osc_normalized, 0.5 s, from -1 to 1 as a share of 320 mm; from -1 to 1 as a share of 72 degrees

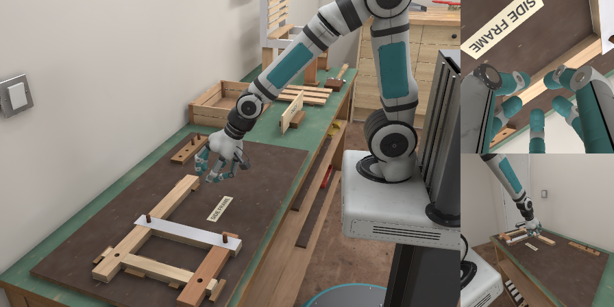R 543 49 126, 49 6 -87, 87 -14 48, 36, tips 0 -26 146, 24 -8 147, 15 21 147, -16 21 147, -25 -8 146. Base. Camera 227 1034 743, 22 -85 -47, -97 -23 -3

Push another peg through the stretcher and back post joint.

[0.196, -0.404, 0.000, -0.001, -0.039, -0.194, 0.54, 0.000, 0.000, 0.000, 0.000, 0.000, 0.000, 0.000, 0.000, 0.000, 0.000, 0.000, 0.000, 0.000, 0.000, 0.000, 0.000, 0.000, 0.000]
